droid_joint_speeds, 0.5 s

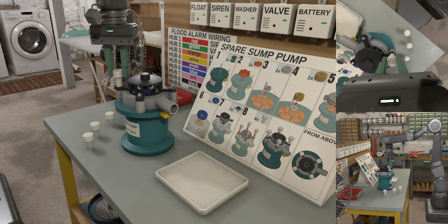R joints 2 15 82 0 83 140, 473 -80 212, 0 -1 -100, -62 78 0, 28. Torso joints 382. Base. Camera 156 -691 396, 57 72 -41, 78 -62 -1

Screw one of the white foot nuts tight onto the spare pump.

[0.00, 0.00, 0.00, 0.00, 0.00, 0.85, 0.61, 0.000, 0.000, 0.000, 0.000]
